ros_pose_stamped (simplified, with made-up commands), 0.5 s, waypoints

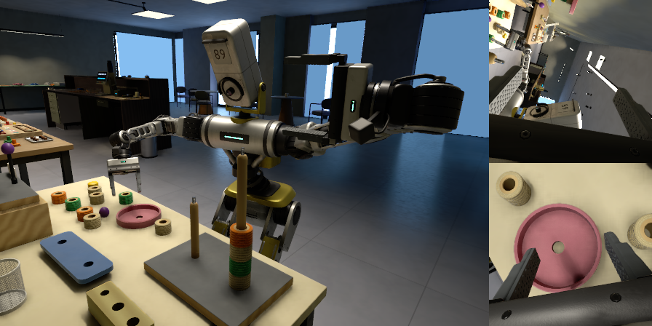R 286 -358 113, 32 47 -82, 82 -57 -1, 78. L 479 343 499, -1 -100 2, 14 2 99, 110. Base. Camera 972 534 533, -83 -47 -28, -50 87 2
right_pose: {position: {x: 0.2864, y: -0.3576, z: 0.1131}, orientation: {x: -0.847, y: -0.440, z: -0.264, w: 0.141}}
right_gripper: {position: 0.0782}
left_pose: {position: {x: 0.4795, y: 0.3433, z: 0.4986}, orientation: {x: 0.699, y: 0.045, z: -0.052, w: 0.712}}
left_gripper: {position: 0.1100}
base: {forward: 0.0000, left: 0.0000, turn_left: 0.000}

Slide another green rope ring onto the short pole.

right_pose: {position: {x: 0.1711, y: -0.5232, z: 0.0786}, orientation: {x: -0.790, y: -0.446, z: -0.368, w: 0.204}}
left_pose: {position: {x: 0.4795, y: 0.3428, z: 0.4992}, orientation: {x: 0.699, y: 0.045, z: -0.052, w: 0.712}}
